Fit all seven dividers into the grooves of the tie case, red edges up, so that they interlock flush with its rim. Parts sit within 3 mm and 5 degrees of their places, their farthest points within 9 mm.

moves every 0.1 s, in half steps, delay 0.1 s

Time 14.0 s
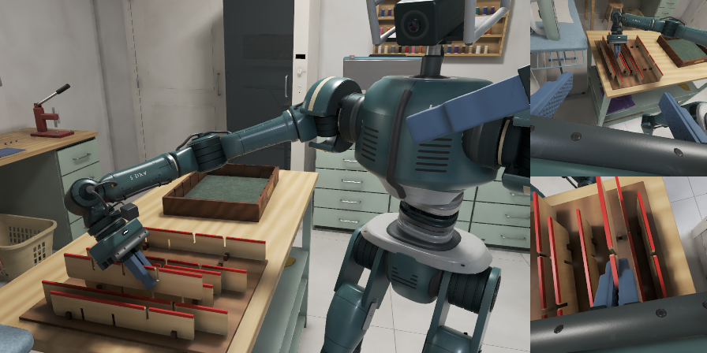C518 R445610414558580484475499403003e464561477 L536513332431545557564500577110e622538330

R500450568499544498500
R501466582499554498500
R501480590501560497500
R501488595501564497500
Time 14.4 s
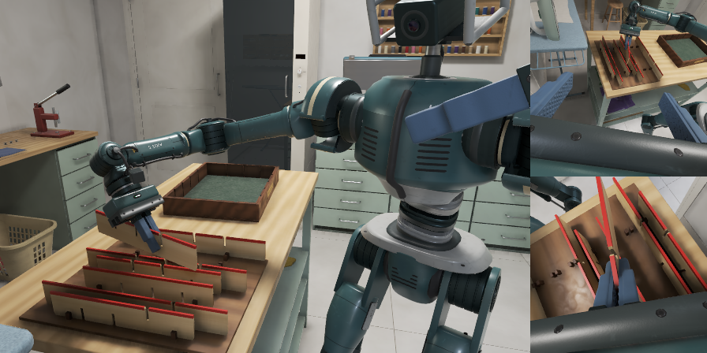C518 R445600430548580464442499418003e464556504 L536513332431545557564500577110e622538330

R500496593499564498500
R499500596500564500500
R497502596500562500500
R496504601500564500500e576396575
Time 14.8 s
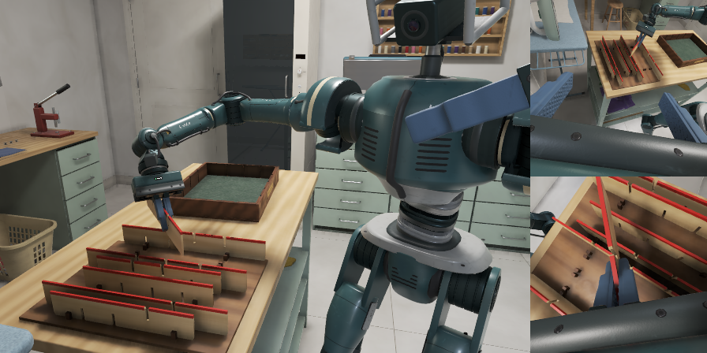C518 R445599451527579445411499455003e476542534 L536513332431545557564500577110e622538330

R494504601500564500500e579408560
R493504604500564500500
R493504604500564500500
R495504603500564500500
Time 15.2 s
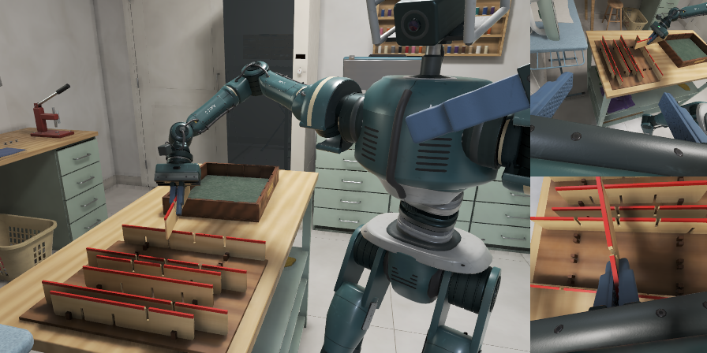C518 R444600473498579439400500503003e493521548 L536513332431545557564500577110e622538330

R496504607502564499500
R496504607502562499500
R496506607500562500500
R497506609500564500500
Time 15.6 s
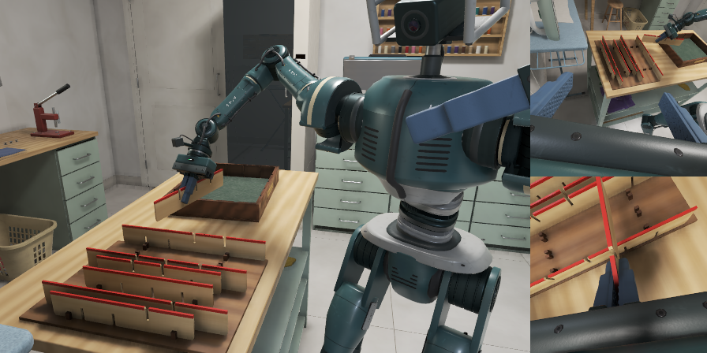C518 R443601494473579445410500544003e509510553 L536513332431545557564500577110e623538330

R499504608500562500500
R501504609500562500500
R502506611500564500500
R502506611499564498500
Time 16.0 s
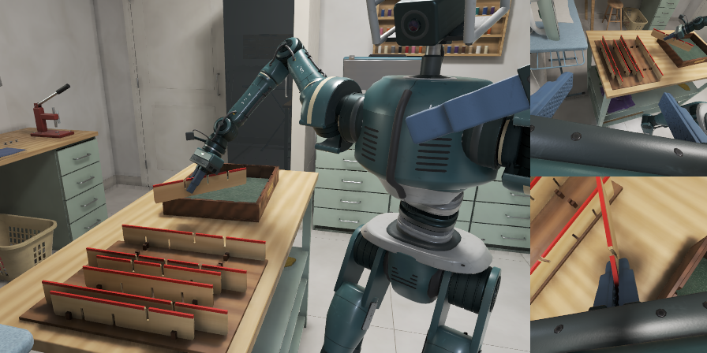C518 R443602521448579467447500585003e520504554 L536513332431545557564500577110e623538330

R503506613499564498500
R504504611502562499500
R504504600502556499500
R504504585500550500500
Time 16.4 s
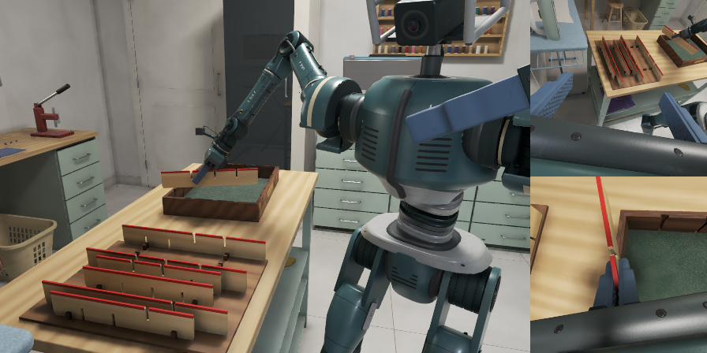C518 R443603545439579495492500600003e522500553 L536513332431545557564500577110e623538330

R504504560500536500500
R503502539500524500500
R502500518
R500498506
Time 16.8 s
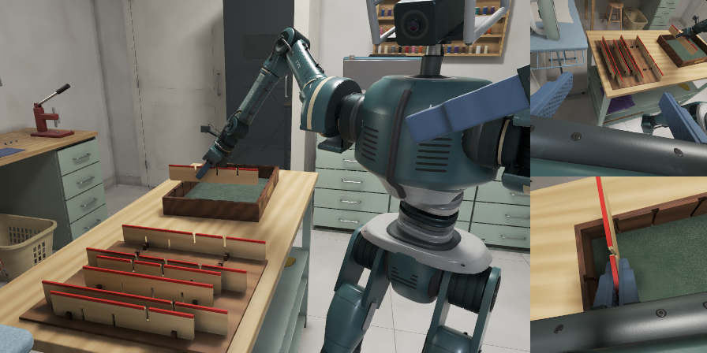C518 R444603558439579510517501599003e519498550 L536513332431545557564500577110e623538330

R500498500500500500500
R500500500
R500502500
R505514496502500499500
R511528494
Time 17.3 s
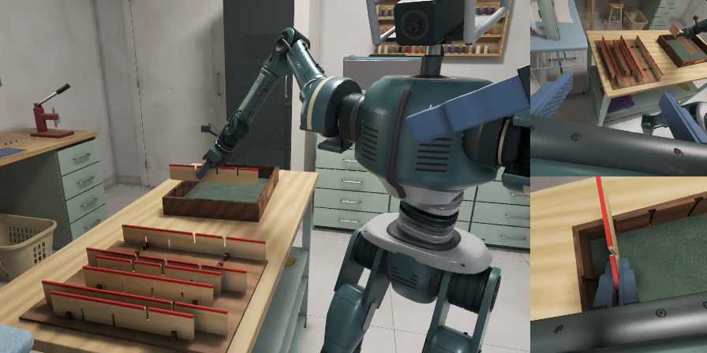C518 R444603558439579510517501599003e519498550 L536513332431545557564500577110e623538330

R511534494502500499500
R509534495
R505532496
R502528499
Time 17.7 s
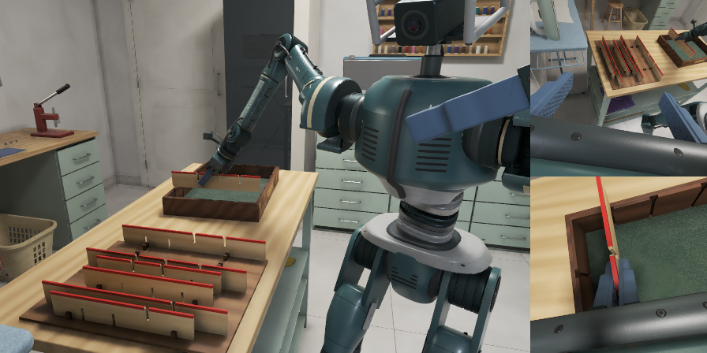C518 R446609557439579511517499599003e518502553 L536513332431545557564500577110e623538330

R500528500
R500530500
R498534501
R498538501499500498500
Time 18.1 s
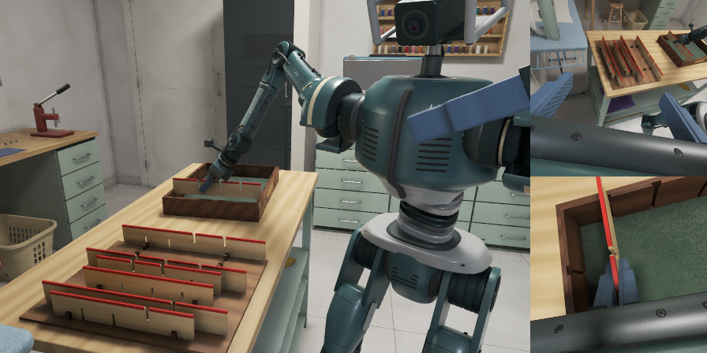C518 R446616557439579511517499599003e516507555 L536513332431545557564500577110e623538330

R500538500
R500536500
R498536501
R498532501
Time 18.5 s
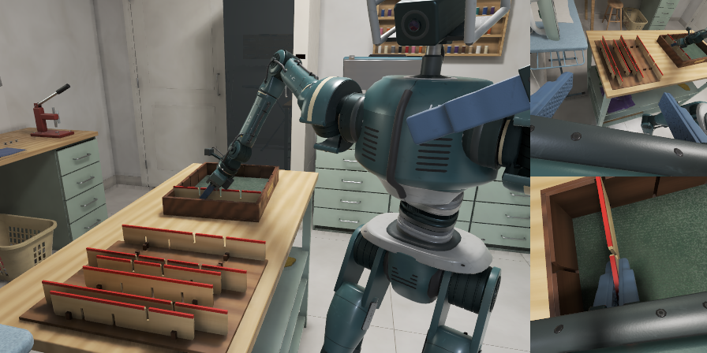C518 R446623557439579511517499599003e514514557 L536513332431545557564500577110e623538330

R500520500
hold
hold
hold
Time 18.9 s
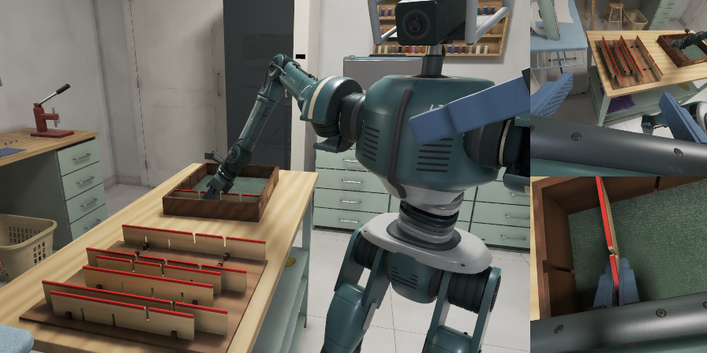C518 R446626557439579511517499599003e513516557 L537513332431545557564500577110e623538330

R498502501500500500500
hold
hold
hold
R500500500
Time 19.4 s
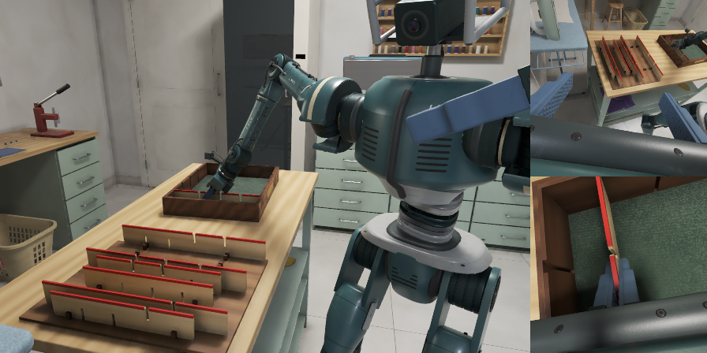C518 R446626557439579511517499599003e513516557 L536513332431545557564500577110e622538330

hold
hold
hold
R500500500500500500510
hold
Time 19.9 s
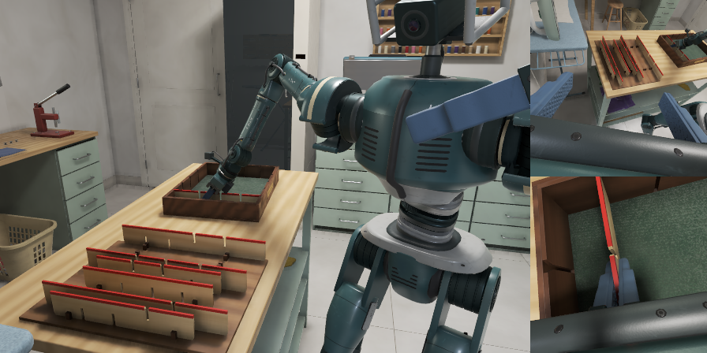C518 R446626557439579511517499599003e514516557 L536513332431545557564500577110e622538330

hold
hold
hold
R500492500
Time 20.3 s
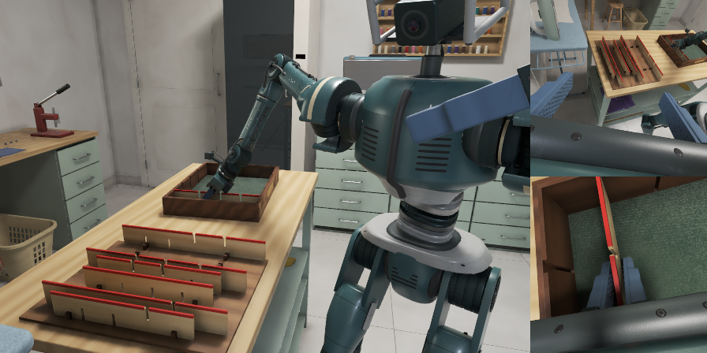C518 R446626557439579511517499599013e514516557 L536513332431545557564500577110e622538330

R500480500499500498500
R502454499
R501428497
R495414480
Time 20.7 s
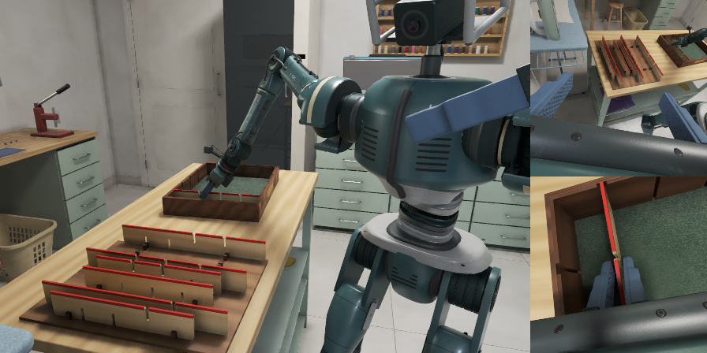C518 R446618557440579511517499599013e514511555 L536513332431545557564500577110e623538330

R489418455501500502500
R482436428
R475452407499502504496
R473472395
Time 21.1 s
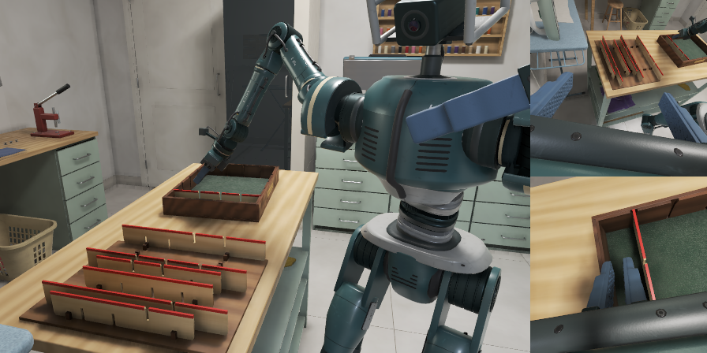C518 R444602545439579512518499598013e513494546 L536513332431545557564500577110e623538330

R472484387499502504500e445484455
R474492393e448498465
R477496402499502503500
R477498400499502504500
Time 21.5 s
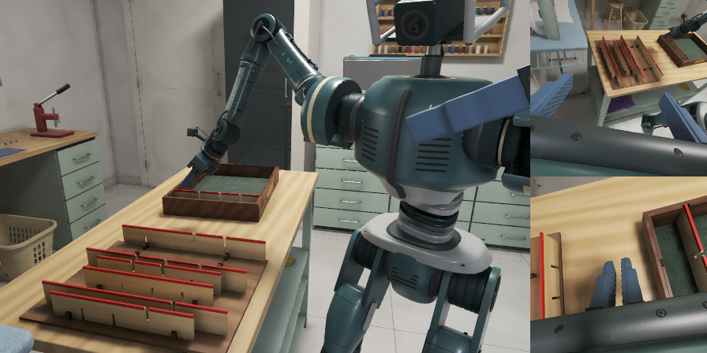C518 R438599522438577513519499598009e502489536 L536513332431545557564500577110e623538330

R475498395499502504500
R473498391
R474498393499502503500
R475498396499502504500e447554488
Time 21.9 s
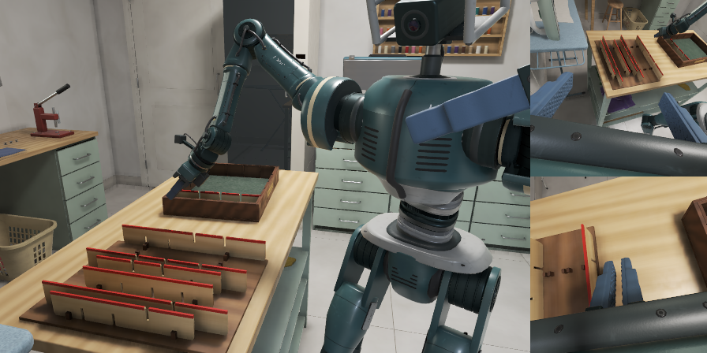C518 R433599499436576515521499598009e490493529 L536513332431545557564500577110e623538330

R476498405e451562493
R479498412499500503500e454560488
R479498420
R480498422499502503500
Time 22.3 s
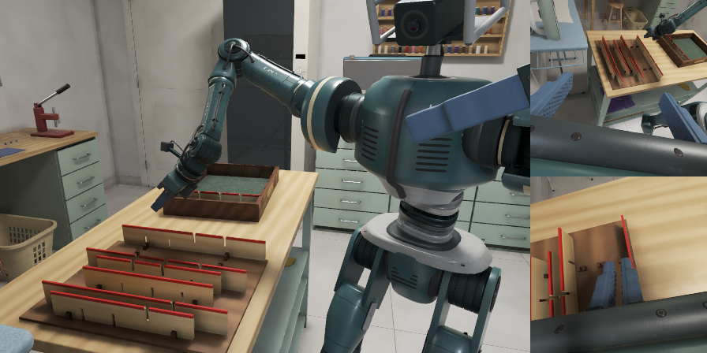C518 R429598479435574516523499597009e479506526 L536513332431545557564500577110e622538330

R479496420499502504500
R480496416
R480496405499500503500
R484500415
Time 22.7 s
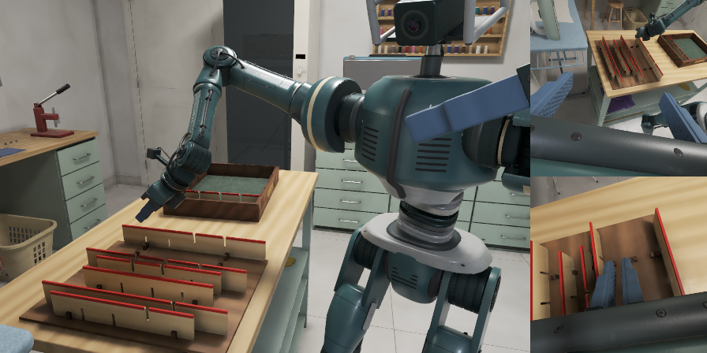C518 R424598462433573517524499597009e470511513 L536513332431545557564500577110e623538330

R488500439498500501500
R493500467
hold
hold
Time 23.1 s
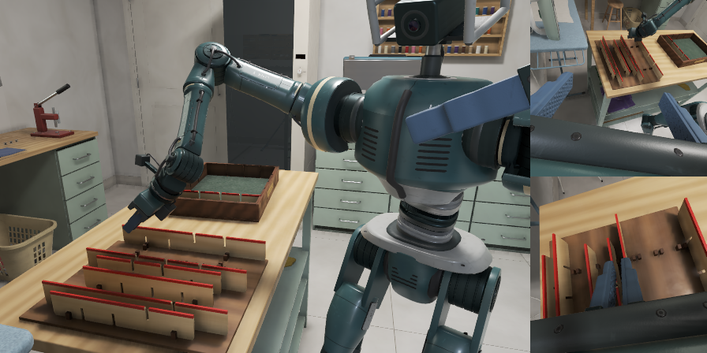C518 R422598451433572518525500597009e467509497 L536513332431545557564500577110e623538330

R500502500
R503520501
R505542502501500497500
R508558506502498493500
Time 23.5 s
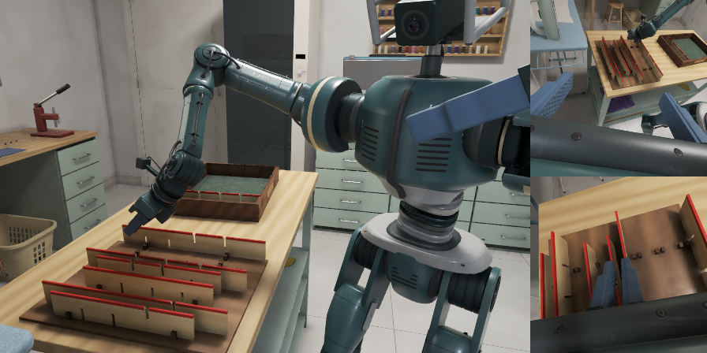C518 R423601450433572517525500597009e466509496 L536513332431545557564500577110e623538330

R508564504502498493500
R507554502501500496500
R506540500501500496500
R504528499499500496500
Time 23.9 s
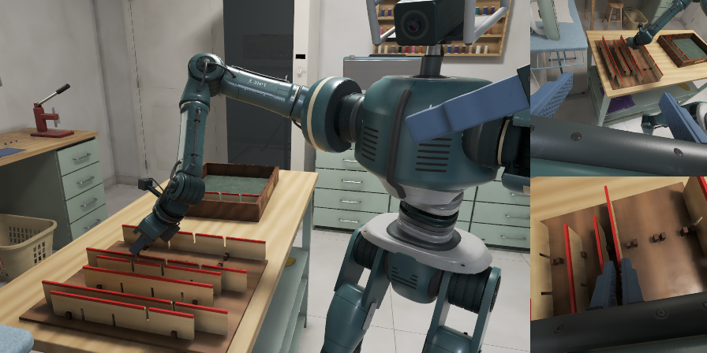C518 R424613451436575518524498597009e464515491 L536513332431545557564500577110e623538330

R504522501
R504522501499500498500
R504524499499500496500
R502526499
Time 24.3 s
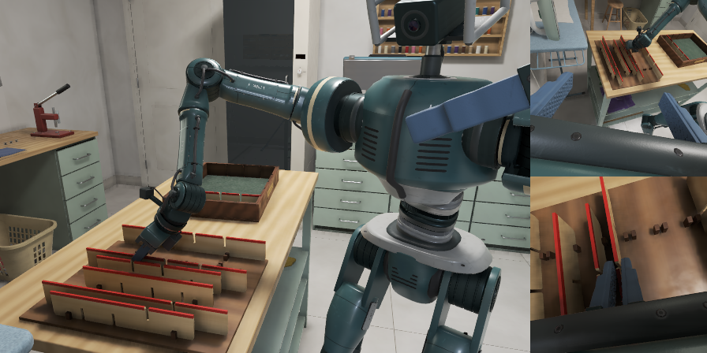C518 R425619451438576517524498597009e463518489 L536513332431545557564500577110e622538330

R504528499499500498500
R506530498499500496500e500500464
R503526497499500496491e504486450
R501514497e504488463
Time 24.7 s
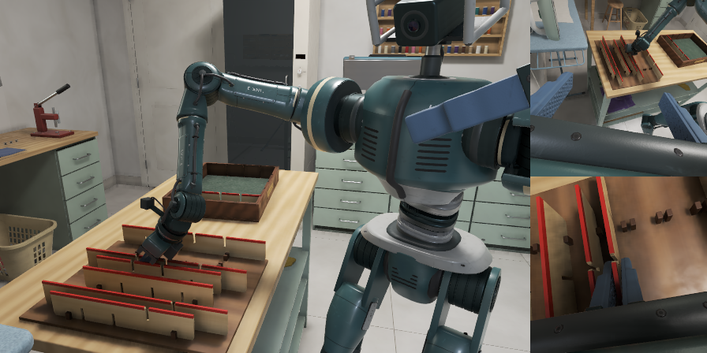C518 R426624451440578517524498597009e462520485 L536513332431545557564500577110e622538330

R500504500
R500502500
hold
hold
R500482500
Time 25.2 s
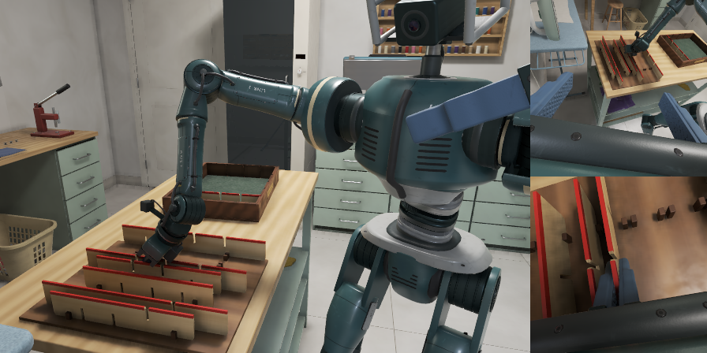C518 R426626451440578517524498597004e463518480 L536513332431545557564500577110e622538330

R500458500e505478532
R501428502e509470556
R502412506500498500500e516456560
R508412523500490500500e525450574
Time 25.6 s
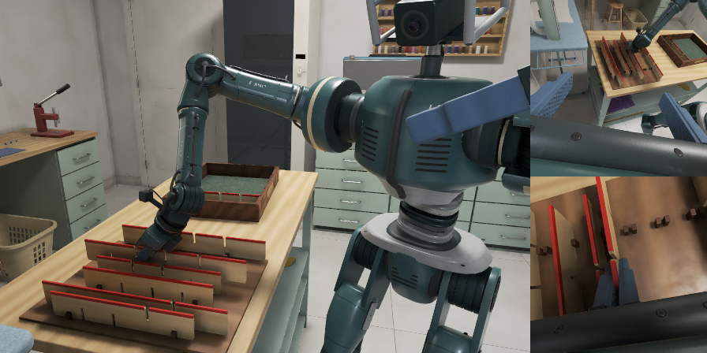C518 R426617451440578517524498597004e464514487 L536513332431545557564500577110e622538330

R517424543501484502500e532458593
R524446557501478502500
R526470563501476502500
R526484559500476500500
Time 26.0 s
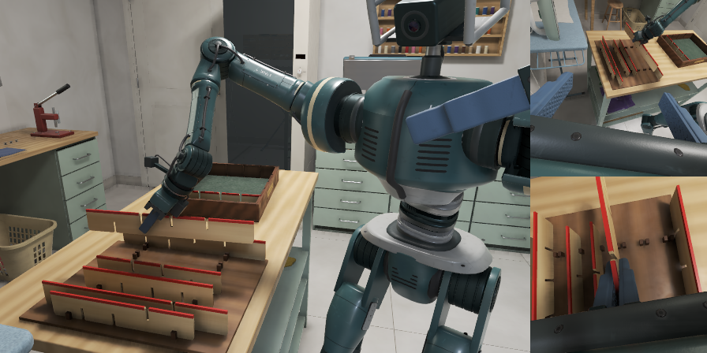C518 R429602457439578511515498599004e470505507 L536513332431545557564500577110e622538330

R525490555500478500500e545482569
R524494553503480501500
R525496555503480501500
R524498557500478500500
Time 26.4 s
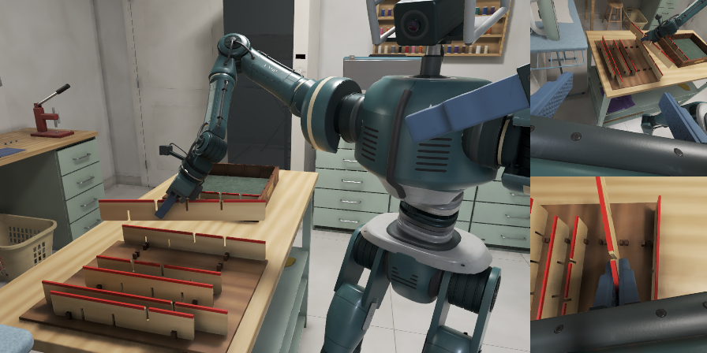C518 R435599471438578498495498600004e480502524 L536513332431545557564500577110e622538330

R525500561500478500500
R531502566502476499500
R531504567502476499500
R533506571500476500500
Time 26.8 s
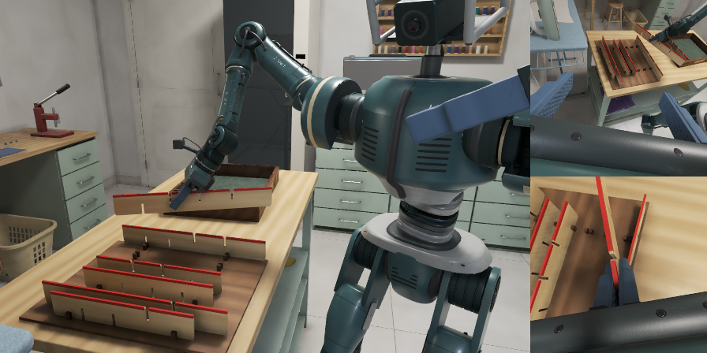C518 R441598484439578487477499597004e492494531 L536513332431545557564500577110e623538330

R533506573500474500500
R535504577502472499500
R538504580502470499500
R542504585502468499500
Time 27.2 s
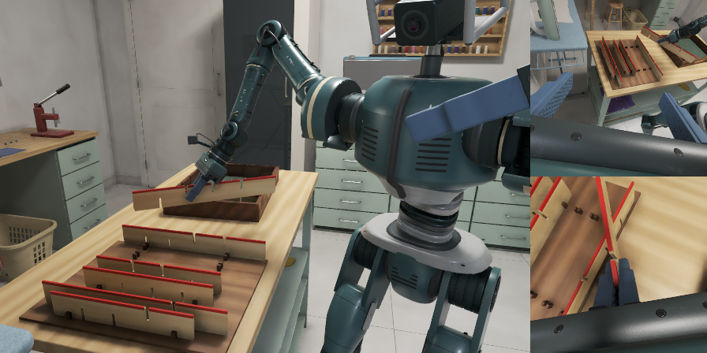C518 R448599499443578474457499590004e508494543 L536513332431545557564500577110e622538330

R545506590501466497500
R549506593499464498500
R548506591499464498500e600556533
R545506584499466498500e555528513
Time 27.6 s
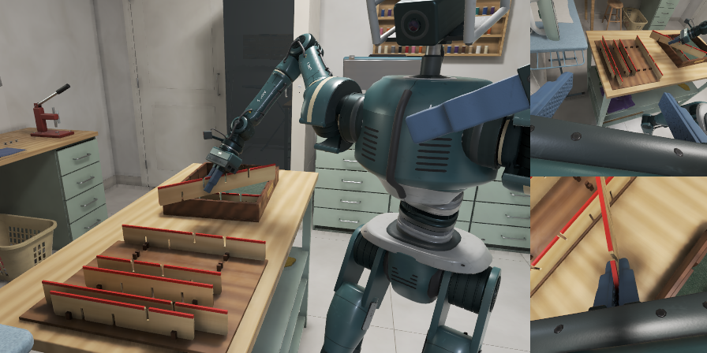C518 R457600518452578460435499576004e534504556 L536513332431545557564500577110e622538330

R540502575500468500500e517502501
R543502583500466500500e506500500
R549504595500462500500e490502501
R553504605500458500500e466500501
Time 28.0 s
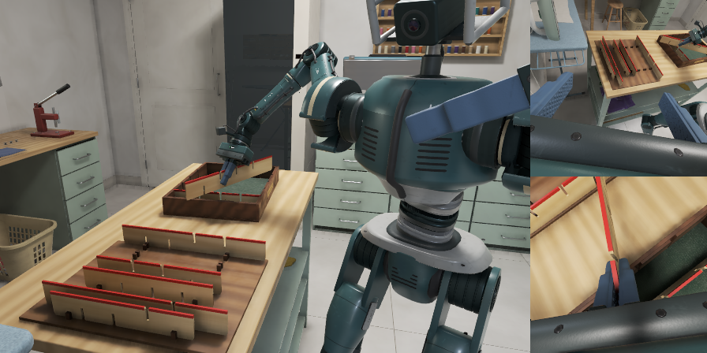C518 R467602537464579449418500557004e542508558 L536513332431545557564500577110e623538330

R552504603501458502500e454506503
R547504596501462502500
R543504583502466499500
R531504561502474499500
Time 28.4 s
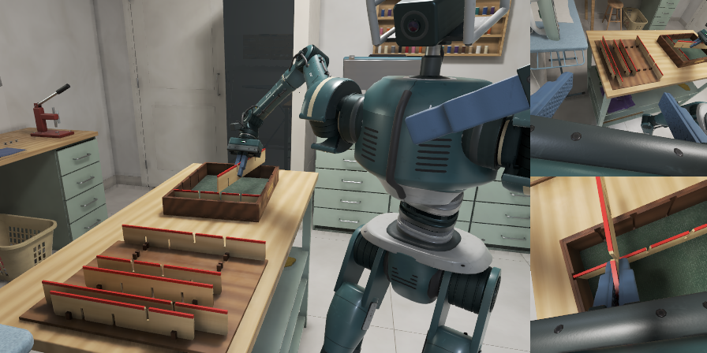C518 R478603560481578441405500531004e535511559 L536513332431545557564500577110e622538330

R520504540502484499500
R511502520
R504500505500498500500
hold
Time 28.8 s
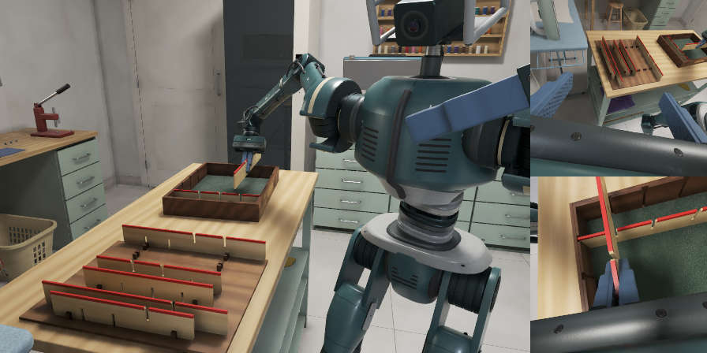C518 R483603569489579439402500518004e533516561 L536513332431545557564500577110e622538330

hold
R499518498501500497500
R499534496503500497500
R499540496
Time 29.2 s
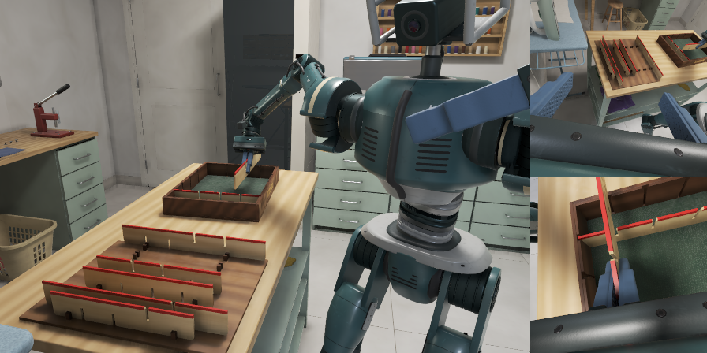C518 R483605569490579439401501517004e532517561 L536513332431545557564500577110e622538330

R499538498502500499500
R500534500
R500528500
R500528500
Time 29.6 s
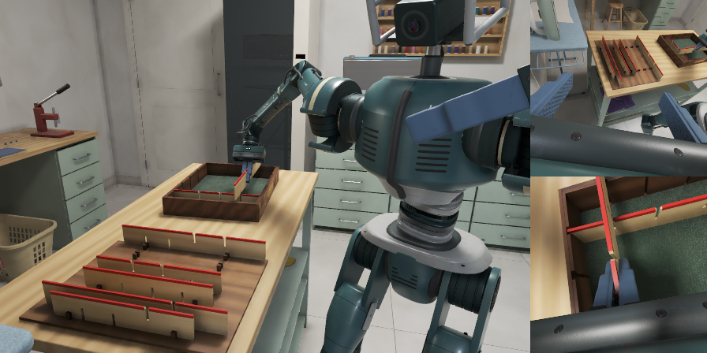C518 R483613569491580440401501517004e531521562 L536513332431545557564500577110e622538330

R501530502
R498534501
R498536501
R499536498
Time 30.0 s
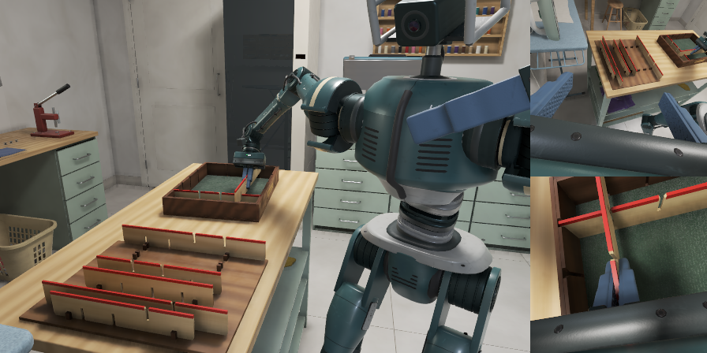C518 R483619569491580440401501517004e529526563 L536513332431545557564500577110e622538330

R498536501
R498536501
R497530499
R498520501
